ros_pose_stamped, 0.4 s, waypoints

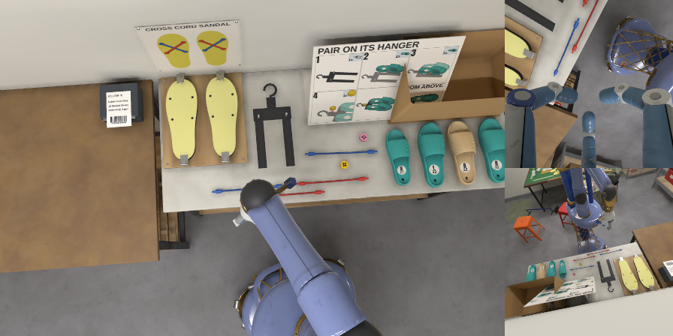R 430 40 1038, -1 0 -100, -95 30 0, 31, tips 0 -24 133, 20 12 133, -20 12 133. Base. Camera 347 84 2160, 16 -6 -98, -37 -93 -1
pose: {position: {x: 0.4305, y: 0.0401, z: 1.0378}, orientation: {x: 0.593, y: -0.805, z: -0.001, w: 0.003}}
gripper: {position: 0.0312}
thumb: {thumb_x: 0.0000, thumb_y: -0.0243, thumb_z: 0.1326}
index: {index_x: 0.0202, index_y: 0.0116, index_z: 0.1328}
middle: {middle_x: -0.0202, middle_y: 0.0116, middle_z: 0.1328}
base: {forward: 0.0000, left: 0.0000, turn_left: 0.000}

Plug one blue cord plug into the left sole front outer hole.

pose: {position: {x: 0.4305, y: 0.0401, z: 1.0374}, orientation: {x: 0.593, y: -0.805, z: -0.001, w: 0.004}}
thumb: {thumb_x: 0.0000, thumb_y: -0.0241, thumb_z: 0.1325}
index: {index_x: 0.0204, index_y: 0.0118, index_z: 0.1329}
middle: {middle_x: -0.0204, middle_y: 0.0118, middle_z: 0.1329}
base: {forward: 0.0726, left: 0.0404, turn_left: -0.001}
